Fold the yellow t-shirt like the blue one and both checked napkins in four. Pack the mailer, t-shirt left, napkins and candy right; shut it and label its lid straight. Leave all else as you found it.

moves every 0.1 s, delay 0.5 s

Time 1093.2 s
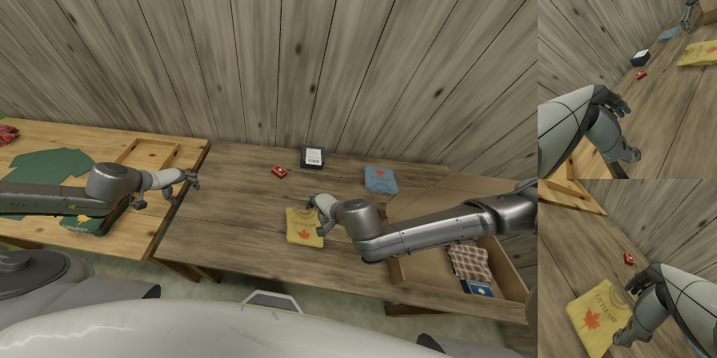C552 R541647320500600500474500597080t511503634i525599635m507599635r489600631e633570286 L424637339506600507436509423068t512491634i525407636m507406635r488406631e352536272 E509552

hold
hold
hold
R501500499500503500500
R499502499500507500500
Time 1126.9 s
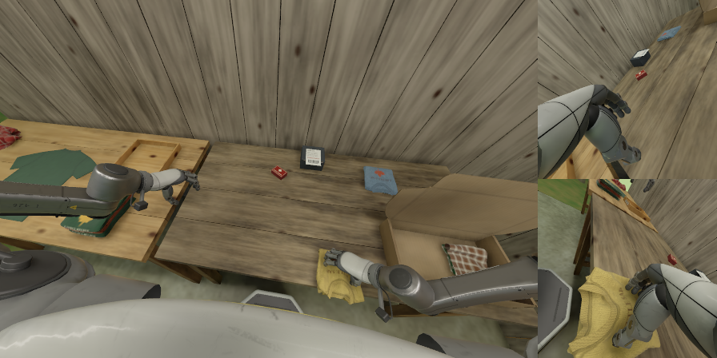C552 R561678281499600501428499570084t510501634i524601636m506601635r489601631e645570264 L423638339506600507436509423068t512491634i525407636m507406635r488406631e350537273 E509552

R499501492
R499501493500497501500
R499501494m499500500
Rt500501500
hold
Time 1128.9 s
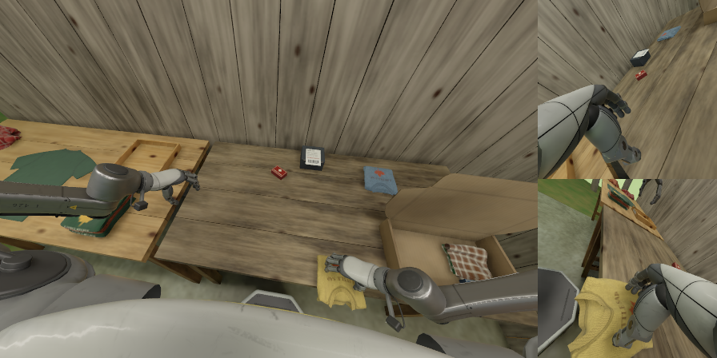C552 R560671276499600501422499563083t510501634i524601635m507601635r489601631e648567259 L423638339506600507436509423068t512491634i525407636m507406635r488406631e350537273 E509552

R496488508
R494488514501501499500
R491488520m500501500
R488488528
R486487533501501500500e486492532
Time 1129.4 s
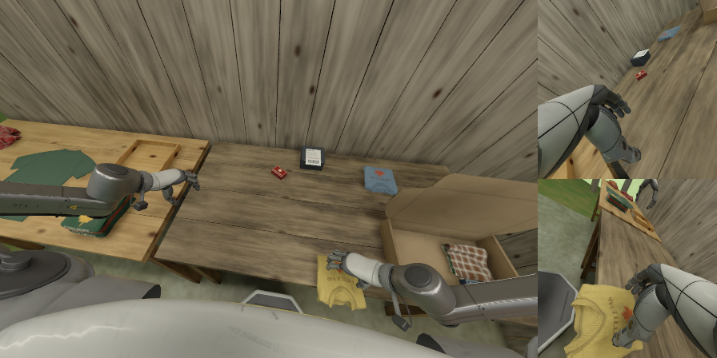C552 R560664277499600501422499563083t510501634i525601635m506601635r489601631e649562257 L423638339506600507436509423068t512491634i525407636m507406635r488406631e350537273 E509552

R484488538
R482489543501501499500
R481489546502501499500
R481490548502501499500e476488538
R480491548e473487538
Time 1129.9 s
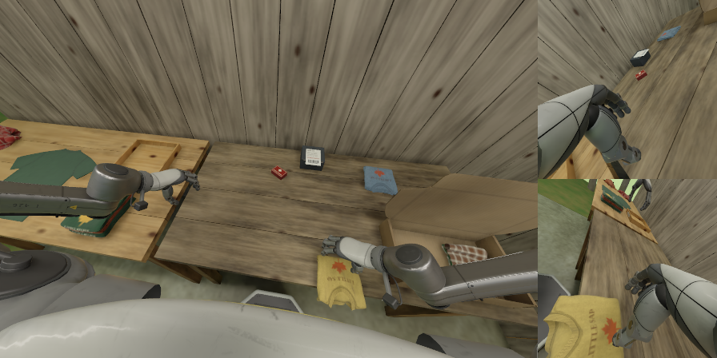C552 R555658289500600502423499564084t510501634i525601635m506601635r489601631e647558265 L423638339506600507436509423068t512491634i525407636m507406635r488406631e350537273 E509552

R481493547501501499500e473490534
R482495545502502499500e474492530
R483497542e475495526
R485498539502501500500e477497523
R486498538
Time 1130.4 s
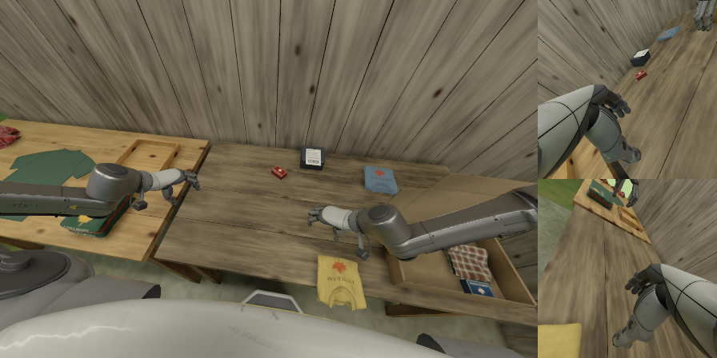C552 R546652313501600503424499565084t510501634i525601635m506601635r489601631e636552285 L423638339506600507436509423068t512491634i525407636m507406635r488406631e350537273 E509552

R486500536501501500500
R486500536501501500500
R487501536502501500500
R487501535502501500500
R488501534
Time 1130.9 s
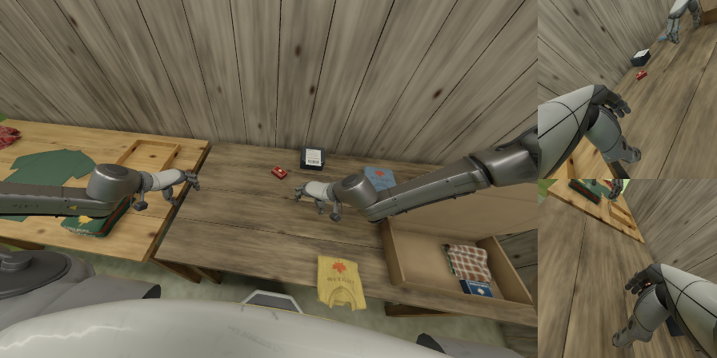C552 R536651337502600505426499567084t510501634i525601635m506601635r489601631e623547300 L423638339506600507436509423068t512491634i525407636m507406635r488406631e350537273 E509552

R488502533501501500500
R488503532502501500500
R489503531e475504513
R490503530501501500500e475505512
R490503529501501500500e475506511
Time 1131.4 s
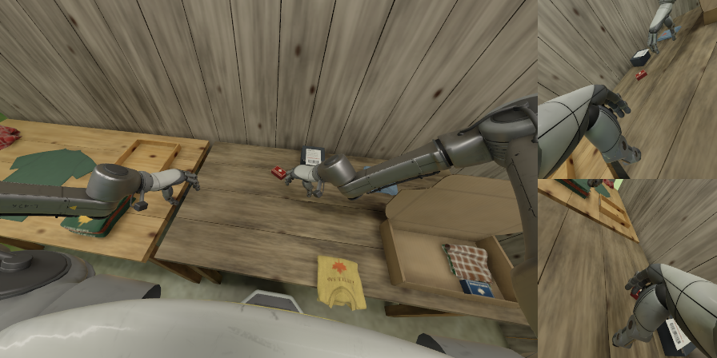C552 R528652357503600506427498568084t510501634i525601635m506601635r489601631e611547310 L423638339506600507436509423068t512491634i525407636m507406635r488406631e350537273 E509552

R490504527e477509509
R490505526502501500500e477511508
R491505524
R492505522
R493505521501501500500
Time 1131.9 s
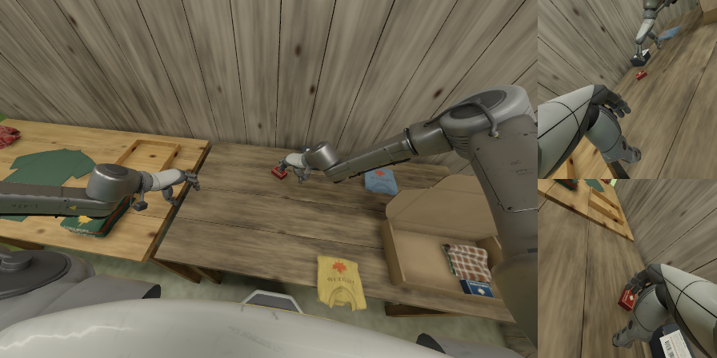C552 R522654375503600506428498569084t510501634i525601635m506601635r489601631e598549317 L423638339506600507436509423068t512491634i525407636m507406635r488406631e350537272 E509552

R494505520
R494504518
R495503515
R497501508
hold
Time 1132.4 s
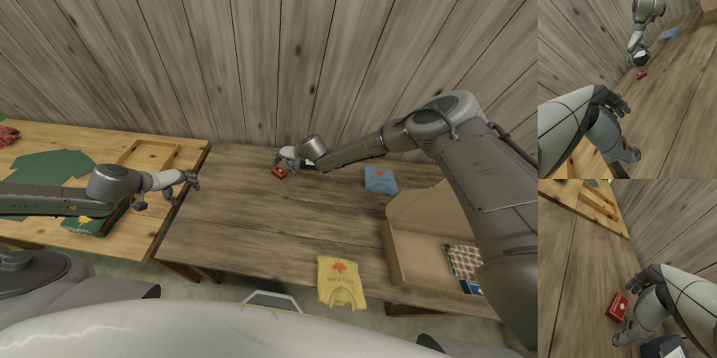C552 R517658389503600508428497570084t510501634i525601635m506601635r489601631e586553321 L423638338506600507436509423068t512491634i525407636m507406635r488406631e350537272 E509552

R501499499
hold
Rt500499500i500501500r500501500
R500501499
R500504500
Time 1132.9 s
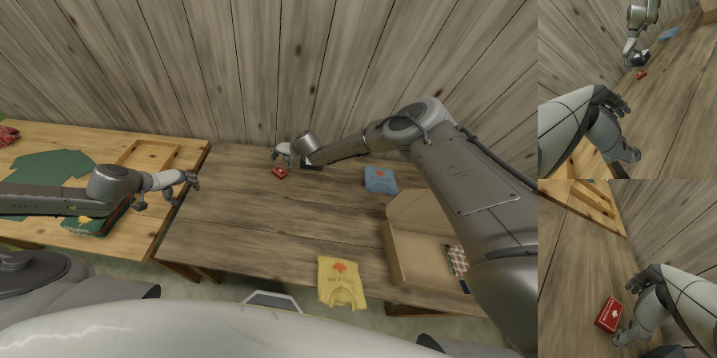C552 R514660397503600508429497570084t510501634i525601635m506601635r489601631e576557323 L423638338506600507436509423068t512491634i525407636m507406635r488406631e350537272 E509552

R501505501
R501504501
R501504501
R500504500
R500504501
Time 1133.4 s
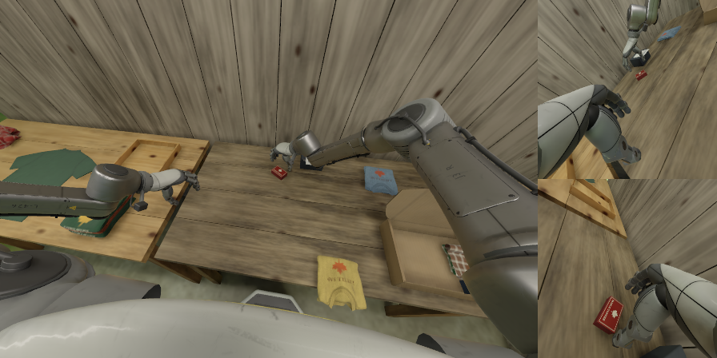C552 R514661398503600508429497570085t510500634i525602635m506601635r489602631e576558323 L423638338506600507436509423068t512491634i525407636m507406635r488406631e350537272 E509552

R500504501
R500504501
R501504501
R501504500501500499500
R500504500
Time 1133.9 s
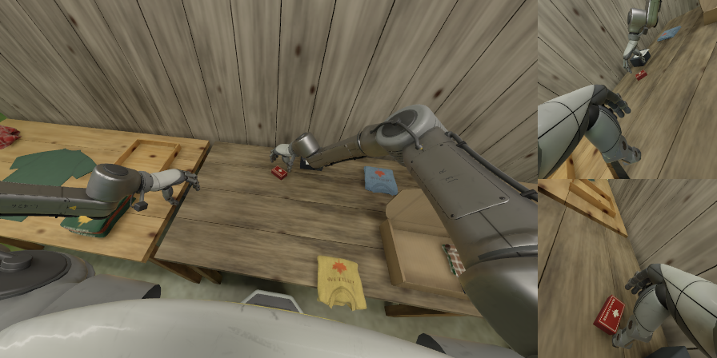C552 R514663399503600508429497570085t510500634i525602635m506601635r489602631e574561323 L423638338506600507436509423068t512491634i525407636m507406635r488406631e350537272 E509552

R500504500500500500500
R501505500
R501505500
R501504500
R500504499
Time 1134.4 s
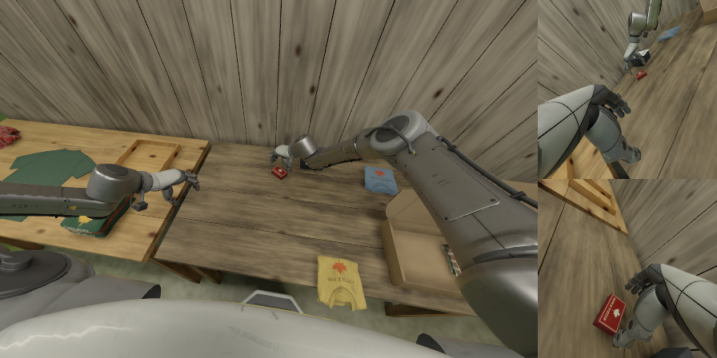C552 R513666400504600509429497570085t510500634i525602635m506601635r489602631e573564323 L423638338506600507436509423068t512491634i525407636m507406635r488406631e350537272 E509552

R500504499
R501505499
R501505499
R501504499
R501504499
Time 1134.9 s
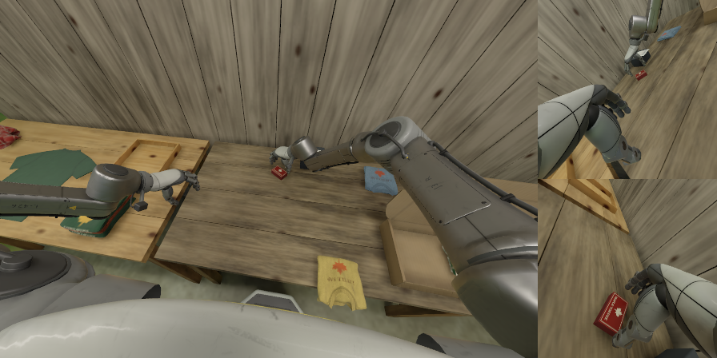C552 R513669401504600508429497570085t510500634i525602635m506601635r489602631e571567322 L423638338506600507436509423068t512491634i525407636m507406635r488406631e350537272 E509552

R501505498
R501505498500500499500
R501504498
R500504498
R501505498
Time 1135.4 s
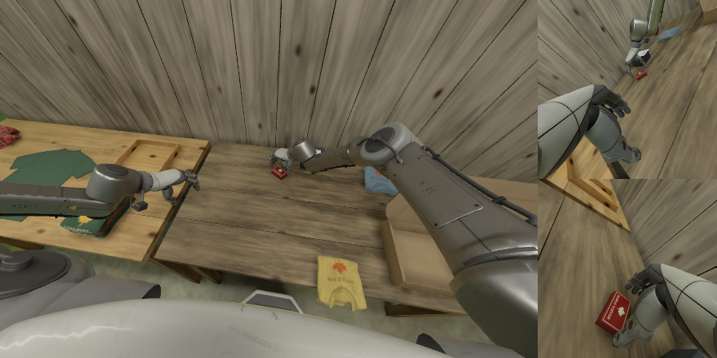C552 R513672401504600508429497570085t510500634i525602635m506601635r489602631e569570322 L423638338506600507436509423068t512491634i525407636m507406635r488406631e350537272 E509552

R501504499
R501504499
R500505498
R501503498
hold
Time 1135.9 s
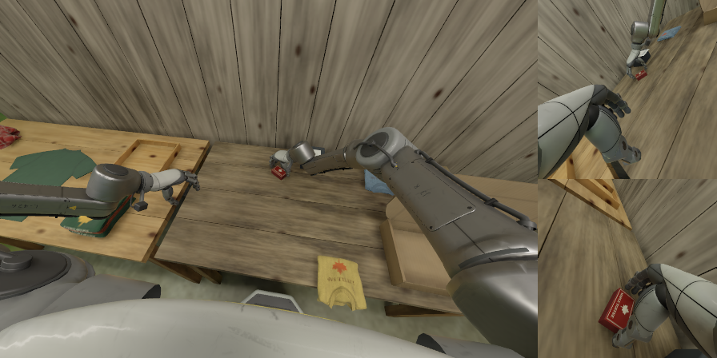C552 R513676401505600508429498570085t510500634i525602635m506601635r489602631e568573321 L423638338506600507436509423068t512491634i525407636m507406635r488406631e350537272 E509552

hold
R501499498
hold
hold
R501499497
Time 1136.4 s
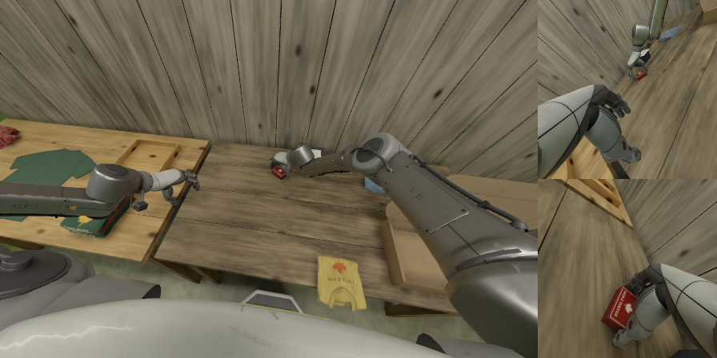C552 R513678401505600508429498570085t510500634i525602635m506601635r489602631e566576320 L423638338506600507436509423068t512491634i525407636m507406635r488406631e350537272 E509552

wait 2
R501498498t500499500r500499500
Rt500502500i500497500m500497500r500497500
Rt501503500
Rr500498500
Ri500498500
Rt500506500i499495500m500497500
Rt500499500i500499500m501500500r500499500
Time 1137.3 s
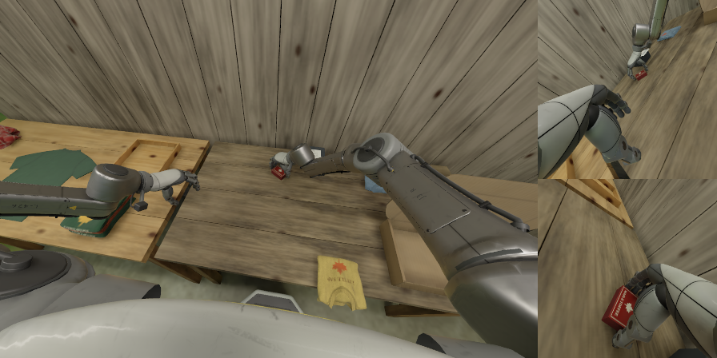C552 R513678401505600508429498570086t510500634i525602635m506601635r489602631e567576320 L423638338506600507436509423068t512491634i525407636m507406635r488406631e350537272 E509552

Rt500504500i500498500m500498500r500496500
Rt500500499m500498500r500498500
Rt499500500i500499500m500499500r500497500
Rt500505500i500495500m500497500r500495500
Rt500502500i500498500m500498500r500498500
Rt501504500i500497500m500495500r500497500
Rm500499500r500496500
Rt500507500i500495500m500499500
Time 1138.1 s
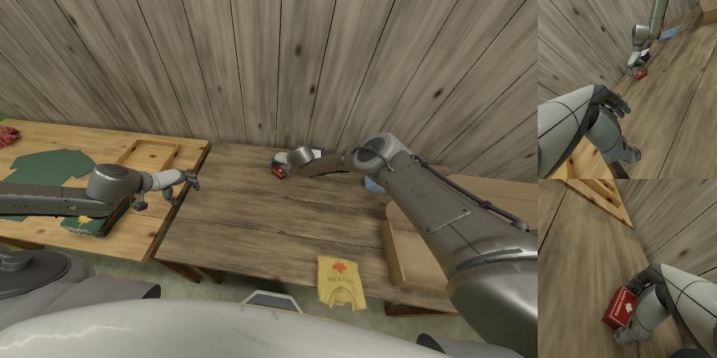C552 R513678401505600508429498570073t511506634i525595635m506596635r489597631e567576320 L423638338506600507436509423068t512491634i525407636m507406635r488406631e350537272 E509552

Rt500510500i499495500
Rt500510500m500498500
Rt500511500i499493500m500496500
Rt500510500i500493500
Rt500510500r500498500
Rt500510500
Rt500510500
Rt500511500
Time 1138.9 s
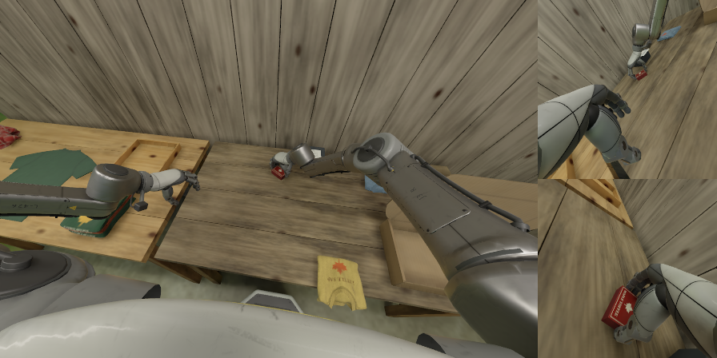C552 R513678401505600508429498570068t512509634i525592635m506593636r489590631e567576320 L423638338506600507436509423068t512491634i525407636m507406635r488406631e350537272 E509552

Rt500511500
Rt500511500
Rt500510499
Rt500510499
Rt500510500
Rt500511500
Rt500511500
R501496498t500511500
R501491498t500511500
R502487498t500511500
R502486497t500511499
R502484497499500500500t500511499
R501484497t499510499
R502483497t499510500
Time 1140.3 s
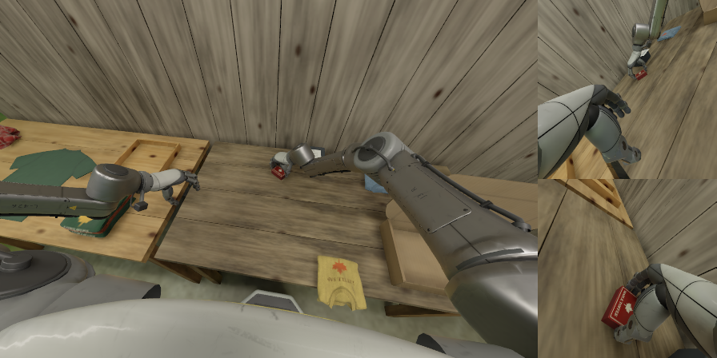C552 R513677401505600508429498570067t512509634i525592635m506593636r489589631e567575320 L423638338506600507436509423068t512491634i525407636m507406635r488406631e350537272 E509552

R502483496t499510500
R502482495t499511500
R503483494t499511500
R505483493500499500500t499511500
R506483488499498500500t499511500
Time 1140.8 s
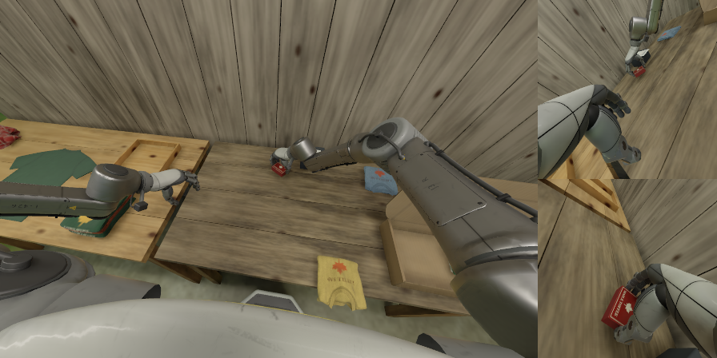C552 R513670400505600507429498570067t512509634i525592635m506593636r489589631e569568322 L423638338506600507436509423068t512491634i525407636m507406635r488406631e350537272 E509552

R510482483499498500500t499511499m500497499
R514482477500498500500t499511499
R518481471500498501500t499511499
R521481466499498501500t499510500
R524483462499498500500t499510500
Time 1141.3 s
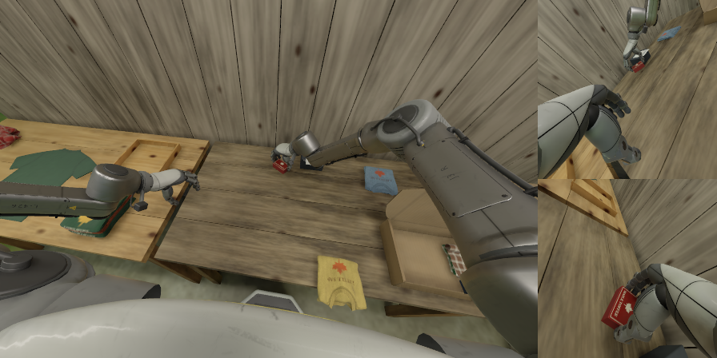C552 R515661398505600508428498569067t512509634i525592635m506593636r489589631e574558323 L423638338506600507436509423068t512491634i525407636m507406635r488406631e350537272 E509552

R525484458499498500500t499510500
R527485457499497500500t499511500
R528486456t499511500
R527488456499498500500t499511499e533485479
R526491458499498500500t499511499e531489478
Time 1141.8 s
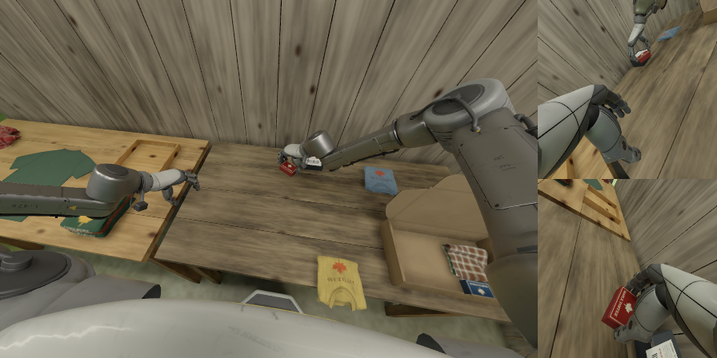C552 R523651384504600508426498567067t512509634i525592635m507593635r489589631e590548320 L423638338506600507436509423068t512491634i525407636m507406635r488406631e350537272 E509552

R525493460499497500500t499510499e528491478
R525494462499496500500t499510500
R524494463499496500500t499511500
R524495463499496500500t499511500
R523495463499496500500t499511500
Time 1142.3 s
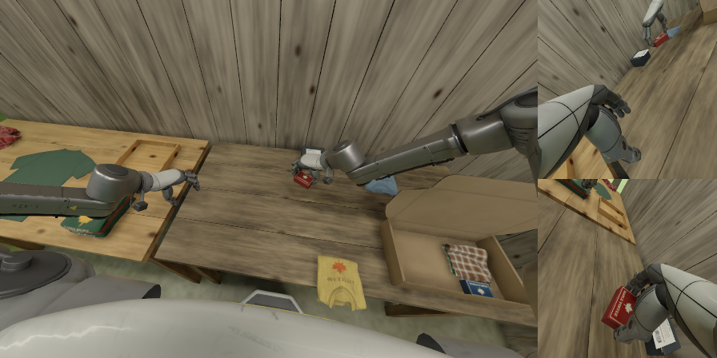C552 R537644361504600509423498564067t512509634i525592635m507593635r489589631e612539309 L423638339506600507436509423068t512491634i525407636m507406635r488406631e350537273 E509552

R523496464499497500500t499511499
R523496466499497500500t499511499
R522497467499497500500t499510499
R521497468499497500500t499510500
R520498469499497500500t499510500
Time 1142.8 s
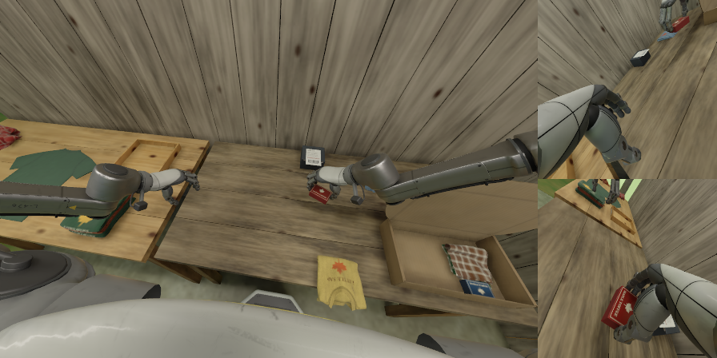C552 R549640341504600509419498558067t512509634i525592635m507593635r489589631e628536295 L423638339506600507436509423068t512491634i525407636m507406635r488406631e350537273 E509552

R519498471499497500500t499511500r501499500
R518498472499497500500t499511500
R517498474499497500500t499511500
R516499476500498500500t499511499
R514499478500498500500t499511499
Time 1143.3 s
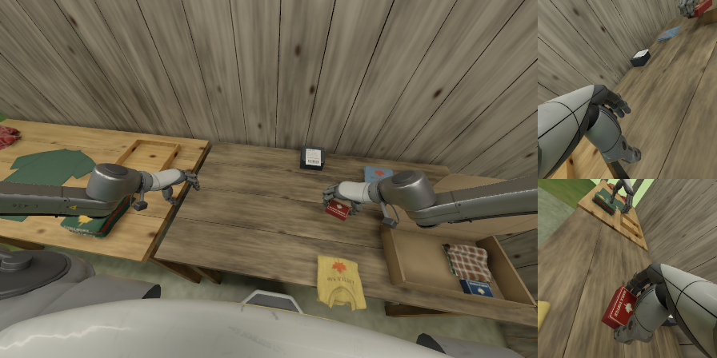C552 R561639324503600508416498554067t512508634i525592635m507593635r489589631e640533278 L423638339506600507436509423068t512491634i525407636m507406635r488406631e350537273 E509552

R513499479t499510499
R509499485t499510500
R504500493t499511500
R501500499500499500500t499511500r500499500
R500499500t499511500
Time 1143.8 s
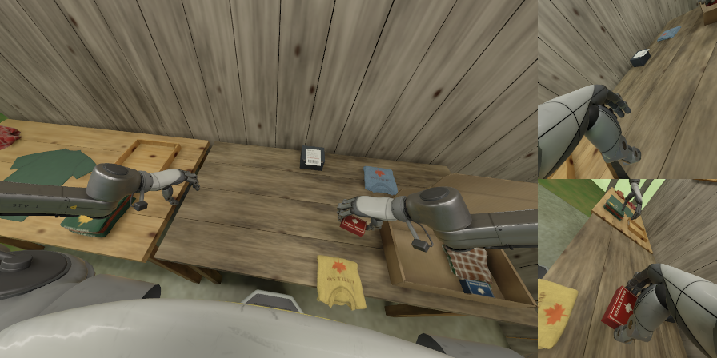C552 R570638310503600509413498550067t512509634i525592635m507593635r489589631e647532262 L423638339506600507436509423068t512491634i525407636m507406635r488406631e350537273 E509552

Rt499511499
Rt499511499 B499498500
Rt499511499 B495491500
Rt499510500 B490482500
R503500497500500500500t499510500 B485474500
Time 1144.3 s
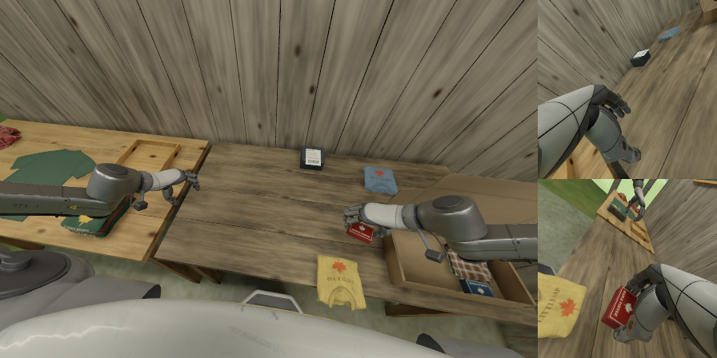C552 R573638306502600508412498548067t512509634i525592635m507593635r489589631e649531255 L423638339506600507436509423068t512491634i525407636m507406635r488406631e350537273 E509552

Rt499511500 B481466500
Rt499511500 B477459500
Rt499511500 B473453500
Rt499511499 B471448500
Rt499511499 B469444500
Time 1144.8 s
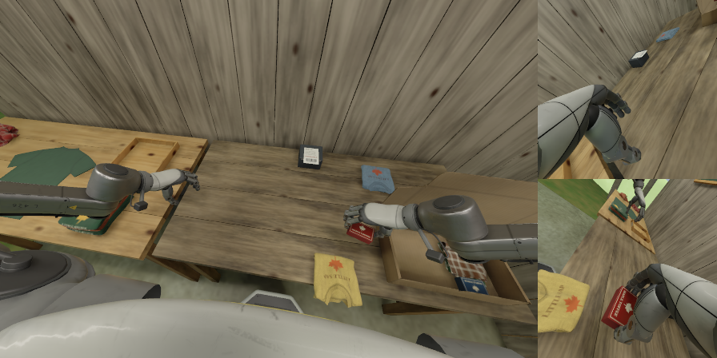C552 R574638305503600508412499548067t512509634i525592635m507592635r489589631e649531255 L424638338506600507436509423068t512491634i525407636m507406635r488406631e350537273 E509552

Rt499510499 B467442500
Rt499510500 B466441499
Rt499511500 B467441499
Rt499511500 B468443500
Rt499511500 B469446500
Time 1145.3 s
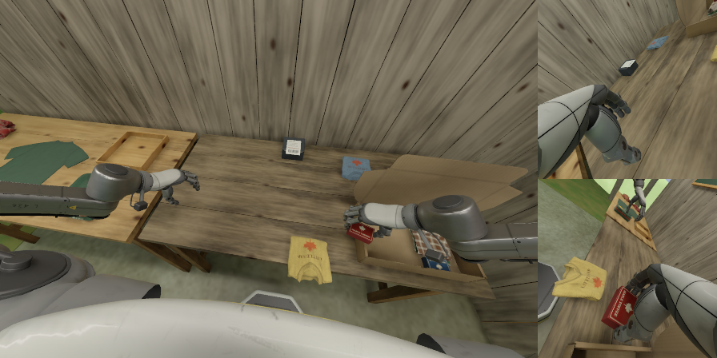C552 R573638305503600508412499548067t512509634i525592635m507593635r489589631e647531257 L423638339506600507436509423068t512491634i525407636m507406635r488406631e347537275 E509552

Rt499511499 B471449500
Rt499511499 B474454500
Rt499511499 B478461500
Rt499510500 B482469500
Rt499510500 B487477500
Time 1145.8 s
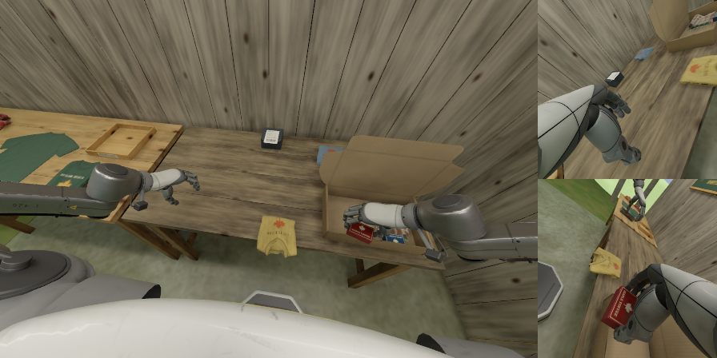C552 R573638306503600508412498548067t512509634i525592635m507593635r489589631e646531258 L423638339506600507436509423068t512491634i525407636m507406635r488406631e346537276 E509552

Rt499511500 B492485500
Rt499511500i499494500
Rt499511499
Rt499511499
Rt499510499
